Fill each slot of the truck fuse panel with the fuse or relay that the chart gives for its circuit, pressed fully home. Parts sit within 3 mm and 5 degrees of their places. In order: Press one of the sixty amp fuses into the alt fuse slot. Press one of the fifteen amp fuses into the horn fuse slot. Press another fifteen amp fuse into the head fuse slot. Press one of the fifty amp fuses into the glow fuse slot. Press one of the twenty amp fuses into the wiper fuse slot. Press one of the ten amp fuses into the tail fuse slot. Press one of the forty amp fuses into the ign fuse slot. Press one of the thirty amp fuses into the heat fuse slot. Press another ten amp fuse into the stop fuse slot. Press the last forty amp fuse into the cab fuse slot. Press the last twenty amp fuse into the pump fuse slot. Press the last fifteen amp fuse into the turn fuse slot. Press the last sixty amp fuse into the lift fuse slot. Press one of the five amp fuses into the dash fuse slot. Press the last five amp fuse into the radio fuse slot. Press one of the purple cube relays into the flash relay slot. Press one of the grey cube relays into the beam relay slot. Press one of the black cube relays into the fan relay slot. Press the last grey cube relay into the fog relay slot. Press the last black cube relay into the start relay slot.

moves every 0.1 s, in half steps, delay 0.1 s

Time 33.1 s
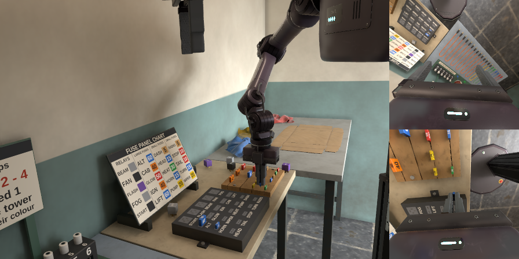C514 R544610487500600500588500453004e570501549 L495499386500600500516500401110e555418342

R440500388
R441500391
R441498391
R442498393
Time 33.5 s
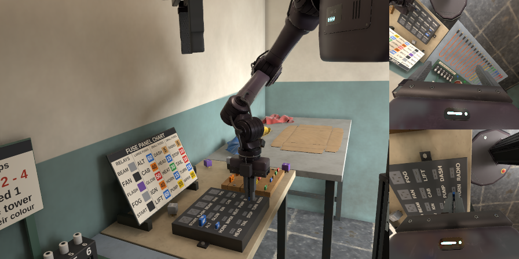C514 R531610462500600500588500453004e560519530 L495499386500600500516500401110e555418342

R448500405
R458502418
R468504435
R474506451
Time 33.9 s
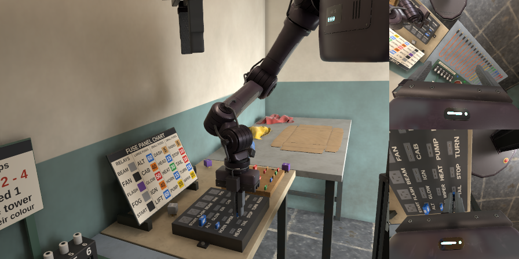C514 R519610441500600500588500453004e551526509 L495499385500600500516500401110e556418342

R482506468
R491508481
R497506492
R501504498
